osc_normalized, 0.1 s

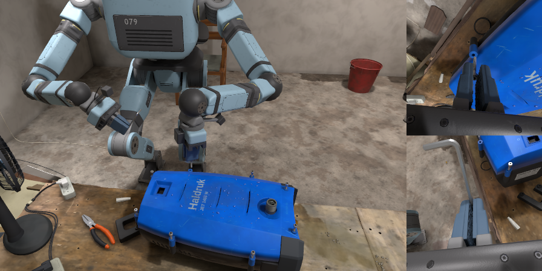R 606 31 235, 14 81 -57, 99 -17 0, 3. L 668 252 194, 4 -6 -100, 86 50 0, 8. Camera 1342 374 742, -81 -10 -57, -12 99 -1

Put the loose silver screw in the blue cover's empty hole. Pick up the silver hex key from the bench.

[0.000, 0.000, 0.000, 0.000, 0.000, 0.000, 1.00, -0.001, -0.006, -0.012, 0.000, 0.000, 0.000, 1.00]
